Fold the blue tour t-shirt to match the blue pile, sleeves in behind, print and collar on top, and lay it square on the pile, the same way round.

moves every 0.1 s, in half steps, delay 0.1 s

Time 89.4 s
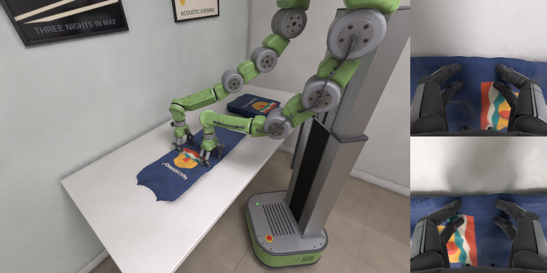C534 R455665475500600500565500576064t519460647i518539647m482540647r482461647e528575482 L495665442500600500434500424062t519539647i518460646m482460646r482539646e563593406

Rt500507499i500490499m500490499r500509499 Lt500490498i500515498m500515498r500485498
Rt500521496i500470493m500470493r500530493 Lt500477495i500533492m500533492r500467492
Rt500533489i500454481m500454481r500546481 Lt500466488i500547480m500547480r500453480
Rt500529490i500461484m500461484r500539484 Lt500475492i500533487m500533487r500468487
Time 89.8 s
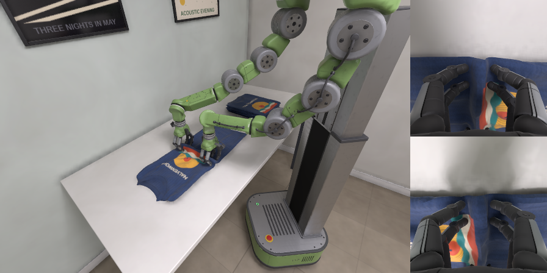C534 R456666476500600500565500576016t519481643i518513640m482514641r482486641e528575482 L495666442500600500435500424011t519517642i518490639m482489640r482511640e563593406

Rt500515496i500482495m500481494r500519494 Lt500489499i500512498m500512498r500487498
Rt500508499i500492499m500489498r500512498 Lt500495501i500506501m500508500r500491500
Rt500497502i500505503m500502502r500499502 Lt500505503i500494504m500496503r500503503
Rt500485504i500520506m500517505r500483505 Lt500516503i500481505m500483504r500517504
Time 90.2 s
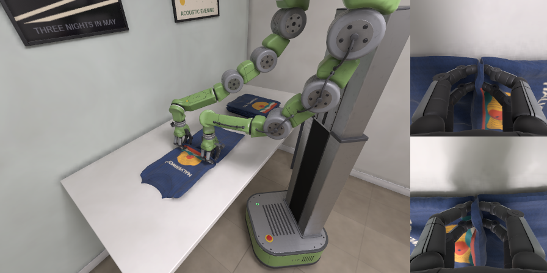C534 R456666475500600500565500576009t519484643i518509641m482512642r482489642e528575482 L495665442500600500434500424010t519516644i518489643m482488643r482512643e563593406

Rt500482504i500525507m500522505r500478505 Lt500519503i500476505m500478504r500522504
Rt500483503i500523505m500523504r500477504 Lt500516502i500480503m500480503r500520503
Rt499488501m500518502r500482502 Lt500511501i500486501m500486502r500515501
Rt499492500i500509500m500512500r500487500 Li500491501m500490502r500511501
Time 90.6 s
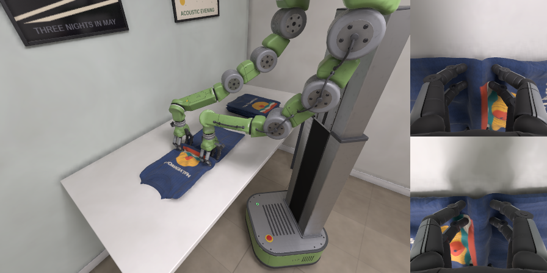C534 R455665475500600500565500576052t518465647i518533647m482535647r482465647e528575482 L495665442500600500434500424052t519535646i518467646m482467646r482533646e563593406

Ri500506500m500508500r500491500 Lm500493501
Rt500501500i500499500m500500499r500500499 Lt499500500i500501500m500501500r500500501
Rt500515497i500479495m500479496r500522496 Lt500487498i500520496m500520496r500480496
Rt501529492i500460486m500459487r500541487 Lt500473492i500539486m500539486r500461486
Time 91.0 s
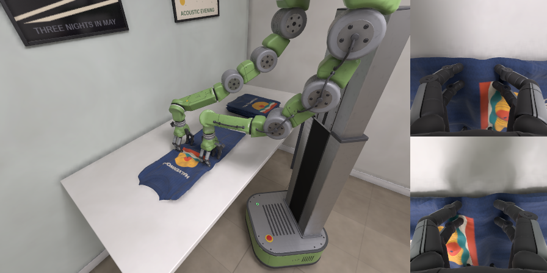C534 R456666475500600500565500576038t518471645i518525645m482528645r482472645e528575482 L495665442500600500435500424038t518529646i518474645m482474645r482526645e563593406

Rt500538484i500449473m500448475r500552475 Lt500463485i500550474m500550474r500450474
Rt500529488i500464481m500462481r500538481 Lt500472489i500535482m500535482r500465482
Rt500516495i500481493m500479492r500522491 Lt500486497i500516495m500520493r500479493
Rt500510498i500489498m500487497r500514497 Lt500493500i500508500m500511498r500487498
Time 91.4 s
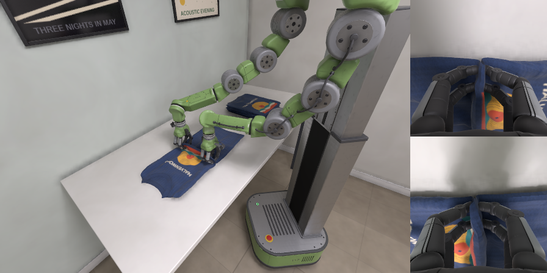C534 R455666475500600500565500576004t518486642i518506640m482510641r482490641e528575482 L495666442500600500435500424004t518513643i518493640m482490641r482511642e563593406

Rt500505500i500495501m500494500r500507500 Lt500498501i500503502m500505501r500493501
Rt500503501i500499502m500498501r500503501 Lt500498500i500501501m500504500r500495500
Rt500502501i500501502m500499501r500502501 Lt500499500i500500501m500502500r500497500
Rt500496501i500508503m500505502r500495502 Lt500504501i500493502m500496501r500504501
Rt500490501i500516503m500513502r500487502 Lt500510502i500485503m500487502r500512502
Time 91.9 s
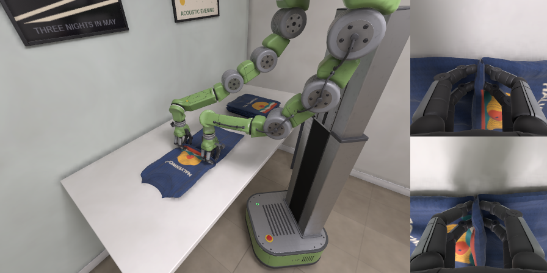C534 R456666475500600500565500576009t518485645i518509644m482512644r482488644e528575482 L495666442500600500435500424009t518515645i518490643m482488644r482512644e563593406

Rt500488502i500517503m500515503r500485503 Lt500512502i500483503m500485503r500515502
Rt500489501i500516502m500514502r500486502 Lt500511501m500486502r500514502
Rt500492501i500512501m500510501r500489501 Lt500508501i500491501m500489501r500511501
Ri500509501m500508501r500491501 Lm500491501r500509501
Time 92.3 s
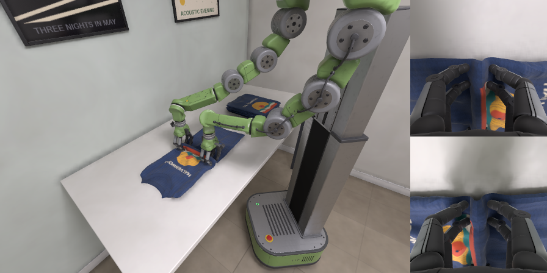C534 R456665475500600500565500576039t518472646i518527646m482527646r482474646e528575482 L495665442500600500434500424038t518528646i518474646m482474646r482526646e563593406

Ri500506501 Li500496501
Rt501500500i500500499m500500501r500501500 Lt501500500i500499500m500499500r500501500
Rt500513497i500480495m500480495r500520495 Lt500487496i500518495m500518495r500482495
Rt500527490i500462484m500462484r500538484 Lt500474491i500536485m500536486r500463486
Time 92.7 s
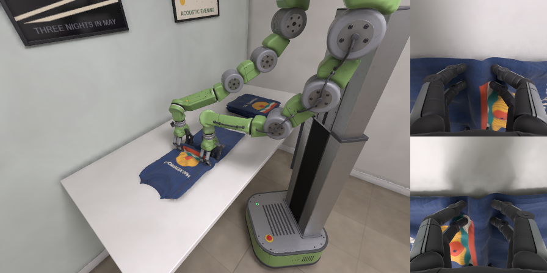C534 R456665475500600500565500576037t519473646i518526645m482526646r482475646e528575482 L495665442500600500434500424036t519527646i518475646m482473646r482526646e563593406

Rt500536483i500452473m500452472r500547472 Lt500465483i500547473m500547474r500453474
Rt500523489i500470484m500469483r500530483 Lt500477490i500531484m500531484r500469484
Rt500516494i500480491m500476489r500524489 Lt500484494i500522490m500524489r500476489
Rt500510497i500487496m500484495r500516495 Lt500490497i500514495m500516494r500483494
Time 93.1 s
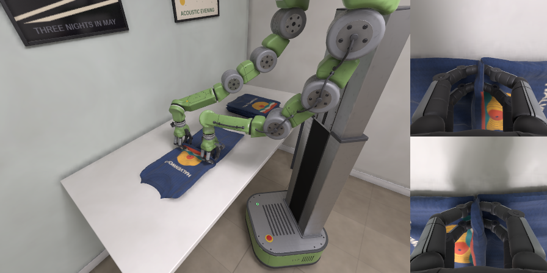C534 R456666475500600500565500576004t518488642i518508640m482510641r482490641e528575482 L495666442500600500435500424004t519512642i518492641m482490641r482511641e563593406

Rt500498502i500502503m500500502r500500502 Lt500501501i500498502m500500501r500499501
Rt500490503i500514505m500511504r500489504 Lt500509503i500486505m500488504r500511504
Rt500489503i500516505m500513504r500487504 Lt500511503i500484505m500486504r500513504
Rt500490503i500516504m500513503r500486503 Lt500510503i500484504m500486504r500513504
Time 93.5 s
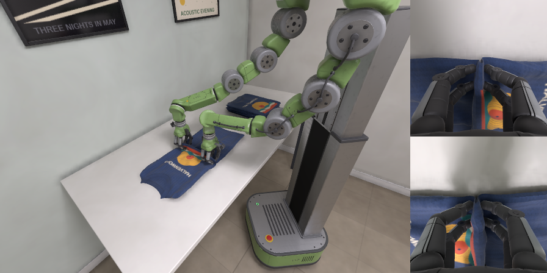C534 R456666475500600500565500576021t518480645i518517645m482517645r482483645e528575482 L495666442500600500435500424021t519519645i518483645m482482645r482518645e563593406

Rt500493502i500512503m500511502r500489502 Lt500507502i500491502m500490503r500510503
Rm500508501r500492501 Li500495501m500493502
Rt500501501i500500501m500501501r500499501 Lt500499500i500501500m500500501r500501500
Rt500510497i500487496m500487496r500513496 Lt500492498i500511497m500511497r500488497
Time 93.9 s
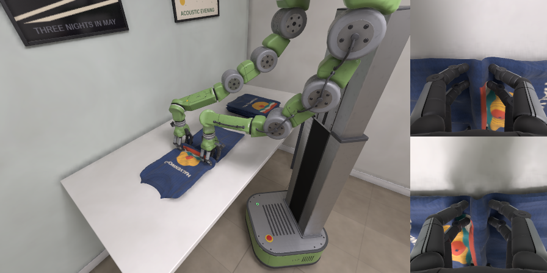C534 R455665475500600500565500576036t518474647i518526647m482526647r482474647e528575482 L495665442500600500434500424034t519525647i518475647m482475647r482524647e563593406

Rt500520492i500472489m500471489r500528489 Lt500483494i500523491m500524491r500476491
Rt500527487i500463481m500462481r500537481 Lt500477491i500531486m500532486r500468486
Rt500516494i500478490m500478490r500522491 Lt500486495i500519493m500519492r500481492
Rt500507498i500490497m500488496r500512496 Lt500493498i500510497m500512496r500488496
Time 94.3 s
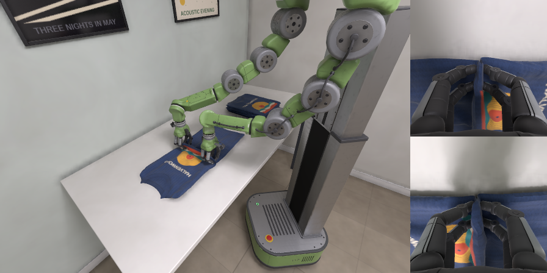C534 R455666475500600500565500576004t518489642i518509641m482510642r482490642e528575482 L495666442500600500435500424005t519512643i518491642m482489643r482510643e563593406

Rt500505500i500493499m500491498r500509498 Lt500497499i500506499m500507498r500493498
Rt500503500i500496500m500494499r500505499 Lt500502501i500497502m500499501r500501501
Rr500506499 Lt500505503i500492504m500494503r500507503
Ri500496499m500495499r500505499 Lt500505503i500491504m500493503r500508503
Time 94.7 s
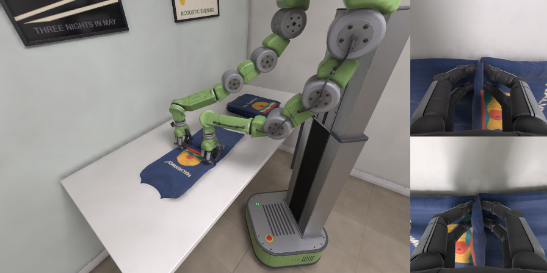C534 R456666475500600500565500576006t518488644i518510644m482511644r482489644e528575482 L495666442500600500435500424011t519515645i518487645m482487645r482513645e563593406

Rt500504499m500494498r500506498 Lt500502502i500496502m500497502r500503502
Rt500508497i500489496m500487495r500513495 Lt500497499i500506498m500505499r500495499
Rt500509497i500488496 Lt500488495i500519492m500518493r500482493
Rt500508497i500489496 Lt500481491i500527487m500526487r500473487
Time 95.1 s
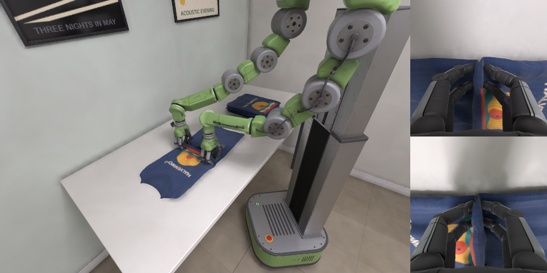C534 R456666475500600500565500576005t518489645i518509644m482510644r482489644e528575482 L495666442500600500434500424006t519512645i518490644m482489645r482511645e563593406

Rt500507498i500491497m500489496r500511496 Lt500487494i500519491m500519491r500480491
Rt500510496i500487494m500485494r500514494 Lt500486494i500521490m500522489r500478489
Rt500520490i500473485m500471484r500529484 Lt500476486i500534478m500535477r500465477
Rt500530481i500460471m500459470r500541470 Lt500470481i500540470m500541469r500459469
Rt500531480i500460470m500459469r500542469 Li500540470m500541469
Ri500460470 Lm500541469
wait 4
R502492502 L502490500
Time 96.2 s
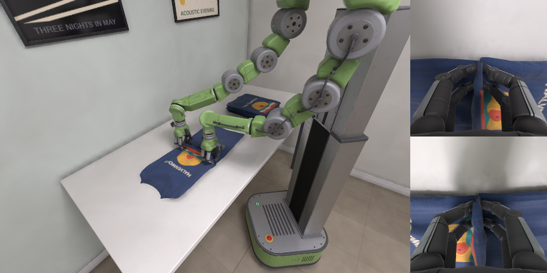C534 R456665475500600500565500576003t518490644i518509644m482510644r482490644e528575482 L495666442500600500435500424003t519510644i518491644m482490644r482510644e563593406

R502482502498500500500 L502480500498500502500
R502472500 L502474500
R502468500498500502500 L504470500498500502500
R504464500498500502500 L504466498498500502500
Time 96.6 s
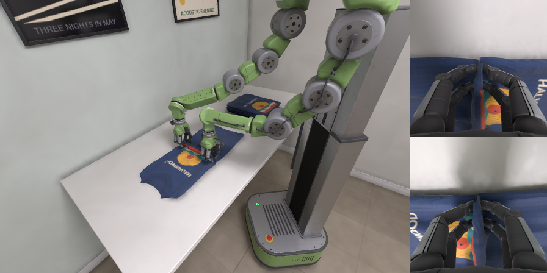C534 R455661476499600499565502576003t518490644i518509644m482510644r482490644e530576483 L495661442499600499435498424003t519510644i518491644m482490644r482510644e564593406

R504462500496500502500 L504464498498500502500
R502460500 L504462500498500502500
R502458500498500502500 L502458500496500502500
R500456500496500502500 L502456498496500502500
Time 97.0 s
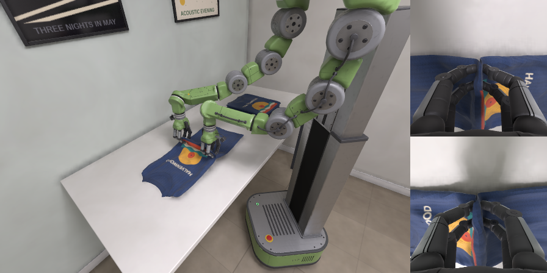C534 R455651476497600497565505576003t518490644i518509644m482510644r482490644e534577484 L495651441496600497435495424003t519510644i518491644m482490644r482510644e565592406

R500454500496500502500 L502456498496500502500
R500452500496500504500 L502452498494500503500
R502452498494500505500 L502452496494500505500
R502450496494500505500 L502452496494500505500
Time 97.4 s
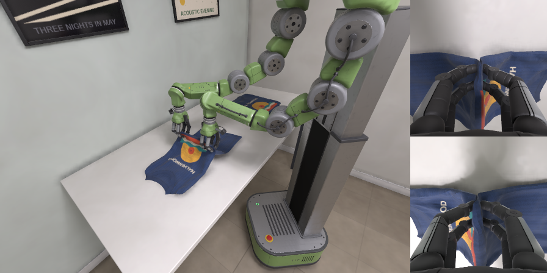C534 R455641476493600493565510575003t518490645i518509644m482510644r482490644e536577485 L495642441493600493435491424003t519510644i518492643m482490644r482510644e566591407

R500450496494500505500 L500450498494500505500
R500450496494500503500 L500450496494500505500
R500452496494500503500m500459469 L499452494492500505500
R497452494494500505500 L497452494492500505500
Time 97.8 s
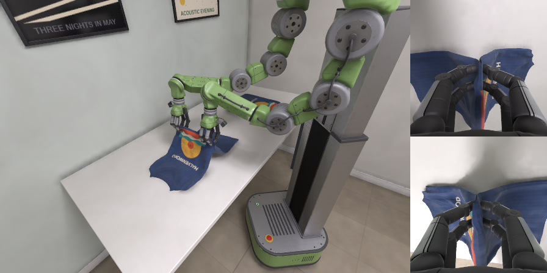C534 R454631475490599489565515575003t518490645i518509644m482510644r482490644e538575486 L494631440490599489436485425003t519511644i518492643m482490644r482510644e565588408

R495452492493500507500 L495454492492500505500
R495454492492500505500 L495456491492500505500m500541470
R497458492494500505500 L497458492494500505500
R495458492494498505500 L497460492494500505500r500459469
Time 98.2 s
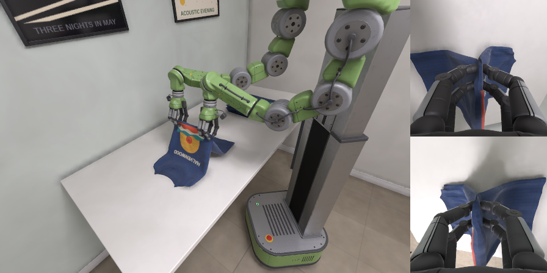C534 R453622473486598484564521574003t518490645i518509644m482509644r482490644e538574486 L493622438486598484436479426003t519510644i518492643m482490644r482510644e564585409

R497462492494498505500 L497462492494500505500
R497464492494500505500 L497466492494500505500
R499470492494500505500 L497468492494500505500
R499472494 L497472494494500503500
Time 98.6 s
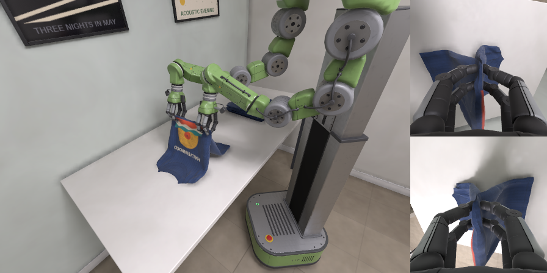C534 R452615472483597481563526573003t518490645i518508643m482509644r482490644e538572486 L492615437483597481437474427002t519511644i518492643m482491644r482510644e564581410

R500476496496500502500 L500476496496500502500
R500486496 L502486496
R502494498
hold
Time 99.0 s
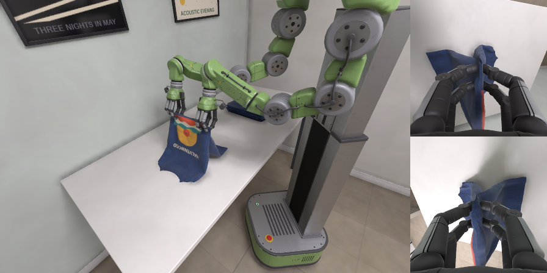C534 R451612471482596479563527573003t518490645i518508643m482509644r482490644e537571487 L491612436482596479437473427002t519511644i518492643m482491644r482510644e563580410

hold
L502498500
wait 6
R502492498498500502500 L502492498498500502500
R502486496 L502486496
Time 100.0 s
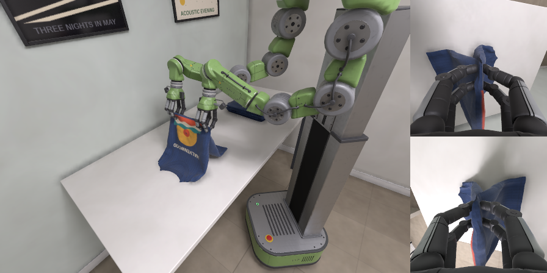C534 R451612471482596479563528573003t518490645i518508643m482509644r482490644e538572487 L491612437482596479437472427002t519511644i518492643m482491644r482510644e563579410

R500478496498500502500 L502480496498500502500
R497472494496500504500m500459470 L499474494496500502500
R497466492494500505500e496498500 L495466491494500505500e498472502
R495462489492500505500 L493462489493500507500
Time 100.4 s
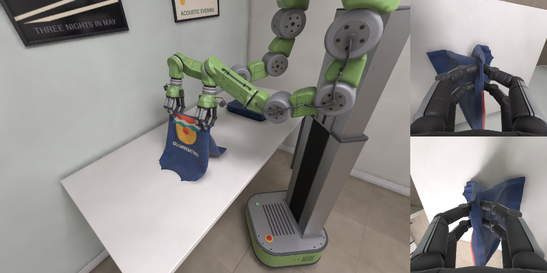C534 R450608470480595477562531572003t518490645i518508643m482509644r482490644e537571487 L491608436480595477438470428002t519511644i518492643m482491644r482510644e563576411

R492458487493500507500 L492460487493500507500r500458469
R492460487493500507500 L494462487492500505500
R492460487492500505500 L492460487493500507500
R492460487492500505500 L492458487493500507500
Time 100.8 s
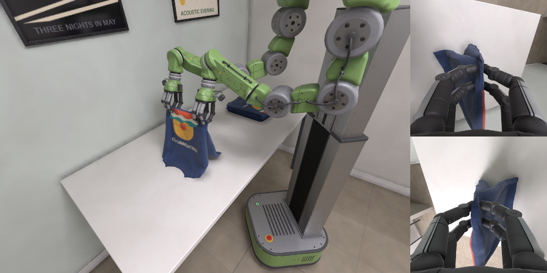C534 R448598467475593471561538570003t518489645i518508643m482509644r482490645e535569487 L488598433475593472440462430002t519511644i518492643m482491644r482511645e563571411

R492460487493500507500 L492460487493500507500
R492458487493500507500 L492460487493500507500
R492458487495500507500 L492460487492500505500i500539472
R492458487494500505500i500461471 L492460487492500505500
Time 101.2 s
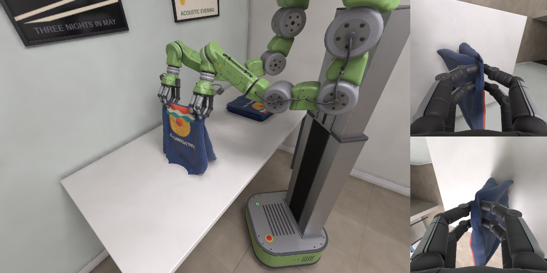C534 R446591465472590467559543568003t518489645i518508643m482509644r482490645e534566487 L486591430472590467441457432002t519511644i518492643m482491644r482511645e562567412

R492460487492498505500 L492460487495500507500
R493460489493498507500 L492460487495502507500
R493460489495500507500 L494460487494500505500
R492458487494500505500r500542468 L494460487492500505500
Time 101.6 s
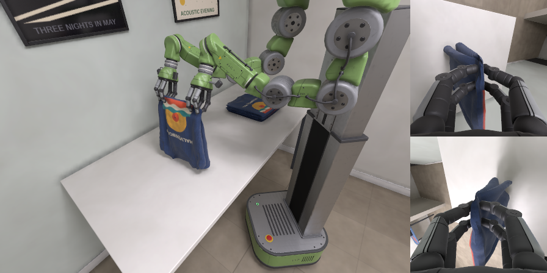C534 R443583462468587463557549566003t518489645i518508643m482509644r482489645e532564487 L483583428468587464443452434002t519511644i518492643m482491644r482511645e561562412

R494458487492500505500 L492460487492500505500r500457468
R494460487494500505500 L492460487494500505500
R495466491496502504500 L494466487496500504500
R497474492496502504500 L495472489496502504500t499470481
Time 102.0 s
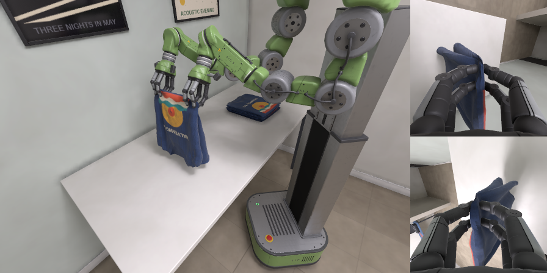C534 R441574460465585460556553564003t518489645i518508643m482508643r482489645e529560487 L481574425465585460445447436002t519511644i518492643m482492644r482511645e560558413

R497476492496504502500 L492476487496506502500
R497474492496506502500 L490476485496506502500
R497476494496508502500 L486476483498508504500
R497478494498510502500 L484476482498510504500
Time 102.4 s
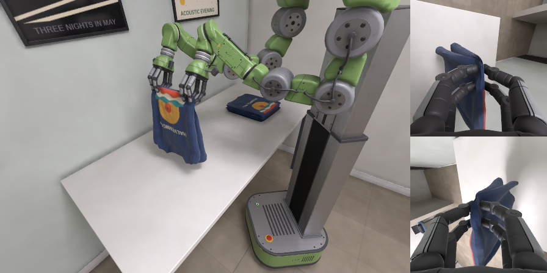C534 R440569458462583459557556560003t518489645i518508643m482508643r482489645e528559486 L478569422462583459443444440002t519511645i518492643m482492644r482511645e558557412

R498480496498512502500 L484480480498512502500
R500484498498512502500 L484486480498514502500
R500488498498514502500 L482488480498516502500
R502488498500516502500 L480488480498516502500
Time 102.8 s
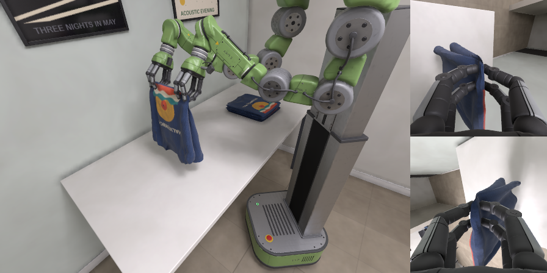C534 R439566458457582462562557554003t518489645i518508643m482508643r482489645e529559485 L473566418457582463438443446002t519511645i518493643m482492644r482511645e557558411

R502488500500518502500 L477488478500516502500
R504488500500518500500 L478490480500518500500
R504490500500518500500 L476492481500520500500
R504496500500518500500 L476496481500520500500
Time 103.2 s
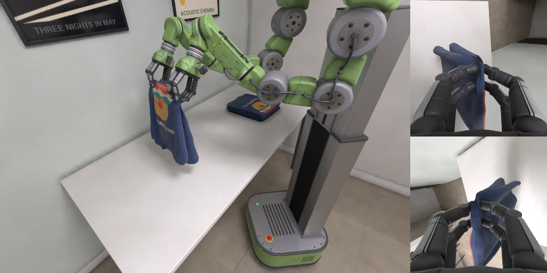C534 R439564458453582468568557546003t518489645i518508643m482508643r482489645e530559483 L468564415453582468432443454002t519511645i518493643m482492644r482511645e554559408

R504498498500520500500 L476498481500520500500r500457467
R504498498500520500500 L474496481500520502500
R504498498500520500500 L474496481500520502500
R506498497500520500500 L474498481500520502500
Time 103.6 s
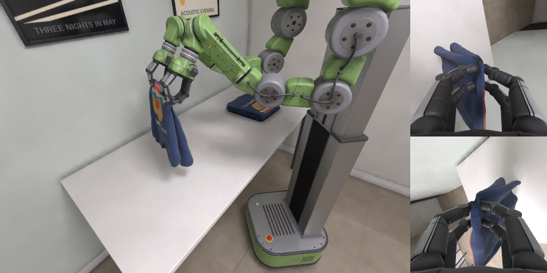C534 R439564459449582475574557536003t518489645i518508643m482508643r482489645e531561481 L462564411448582475426443464002t519511645i518493643m482492644r482511645e551560405

R506498495500520500500 L472498481500520502500
R506498495500520500500 L472498483498520500500
R506498495500520500500 L474498485498518500500
R506498495500518500500 L474498487500518502500
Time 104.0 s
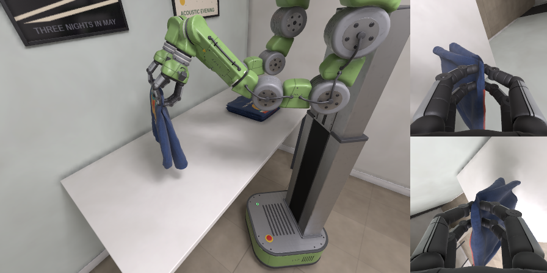C534 R439564458445582483578557525003t518489645i518508643m482508643r482489645e532562478 L455564407446582482422443475002t519511645i518493643m482492643r482511645e547560402

R506496497500516500500 L477498489500518502500
R508496495500516500500 L479498488500516500500t500469480
R508498495500516500500 L481498488500516500500
R506498495500516500500 L481498490500514500500
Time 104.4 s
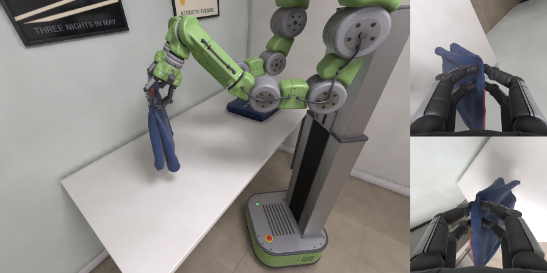C534 R440564457444582489581557515003t517489645i518508643m482508644r482489645e533562476 L449564405444582489420443485003t519512645i518493643m482492643r482511645e544560400

R504498496500514500500 L483498492500512502500t499469480
R504498496500510500500 L485496494502512502500
R504498498500508500500 L489498495500510500500
R506498497500508502500 L491498495500508500500
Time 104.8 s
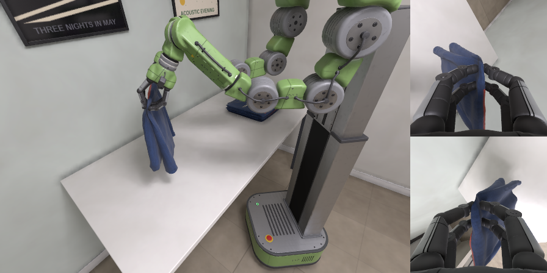C534 R440564456443582495582557508003t517489645i518508643m482508644r482489645e533562474 L445564403443582495419442492002t519511645i518493642m482492643r482511645e542559398

L496498496
R504498500498504500500 L500498498500504500500
L502498500
hold
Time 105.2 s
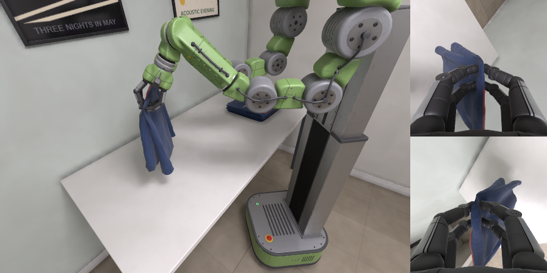C534 R440564456443582496582558505003t517489645i518508643m482508644r482489645e534562474 L443564403443582497418443495002t519511645i518493642m482492643r482511645e541558397

hold
hold
hold
R504496502 L504496502
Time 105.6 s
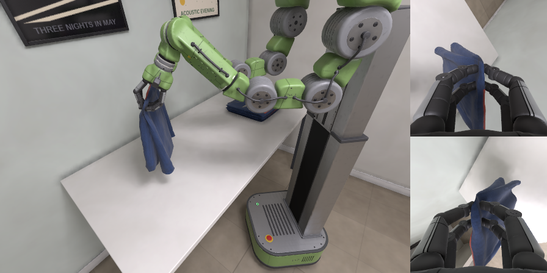C534 R440564456443582496582557505003t517489645i518508643m482508644r482489645e534562474 L443564403443582497418443495002t519512645i518493642m482492643r482511645e541558397

hold
hold
hold
hold
